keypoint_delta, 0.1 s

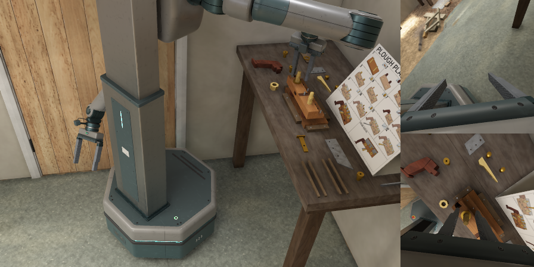R 436 934 1390, 0 100 0, 81 0 -58, 49. L -498 1454 1353, -18 77 -61, -79 26 56, 128. Base. Camera 1845, 2 67 74, 100 -3 0

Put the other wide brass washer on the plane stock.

R536495545499500500499500500 L500500500500500500500500500 B500500500
